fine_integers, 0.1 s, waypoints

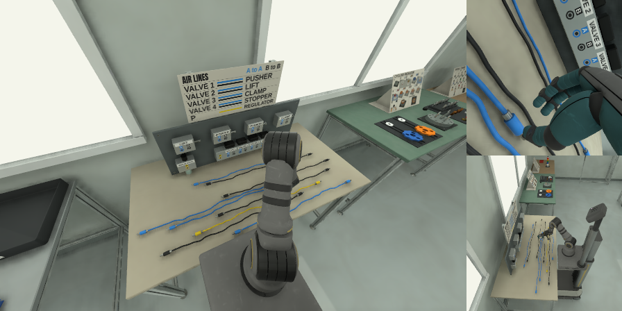R 391 -286 45, 9 -31 -95, 100 0 9, 23, tips 13 21 104, 20 57 105, 6 57 105. Base. Camera 13 126 759, 64 -27 -72, -40 -92 0
39109,-28573,4478,20214,19984,-2264,2323,1292,2140,10438,2029,5731,10494,551,5715,10502,0,0,0

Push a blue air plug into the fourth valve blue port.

39188,-28390,1878,20152,20036,-2302,2343,1268,2162,10415,2035,5749,10499,547,5771,10476,2,12,-1
